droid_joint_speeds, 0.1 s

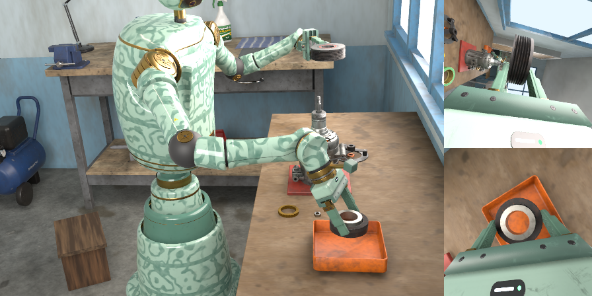R joints 59 54 -49 78 75 -77 -128, 631 -446 90, 48 -9 -87, -19 -98 0, 91. L joints 13 50 20 99 155 -81 49, 483 355 314, 48 -88 3, -2 3 100, 39. Torso joints 293. Base. Camera 680 -1615 797, -27 88 -40, 96 26 -7

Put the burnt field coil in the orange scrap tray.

[0.00, 0.00, 0.00, 0.00, 0.00, 0.00, 0.00, 0.29, 0.00, 0.00, 0.00, 0.00, 0.00, 0.00, 0.00, 0.74, 0.000, 0.000, 0.000, 0.00]
